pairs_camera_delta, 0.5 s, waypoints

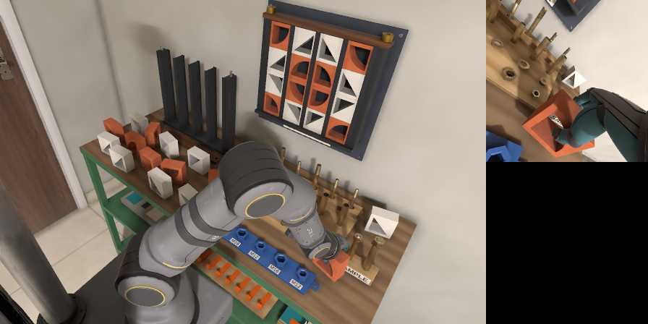R 241 258 858, 7 76 65, 80 -43 42, 22, tips 13 22 104, 17 54 105, 4 60 105. Base. Camera 1599, 4 -78 -63

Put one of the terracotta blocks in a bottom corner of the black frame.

position x=-14 y=-114 z=-7 rotation rx=+0.0 ry=-1.4 rz=-1.1 grip=-15 thumb thumb_x=+1 thumb_y=+9 thumb_z=-1 index index_x=+0 index_y=-6 index_z=-1 middle middle_x=+0 middle_y=-2 middle_z=-1
